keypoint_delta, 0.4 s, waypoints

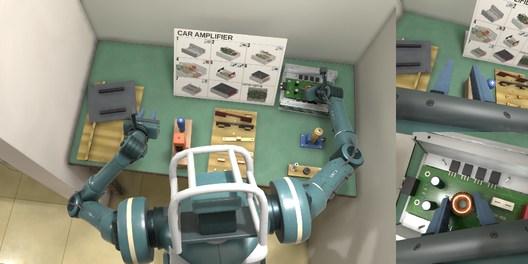R 446 1507 765, -18 83 54, 95 -1 32, 39. L -191 1247 544, 12 58 81, 99 -1 -14, 30. Base. Camera 1539, -1 93 35, 100 2 0

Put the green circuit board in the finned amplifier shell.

R500505500509500503490499496 L500500500 B500500500
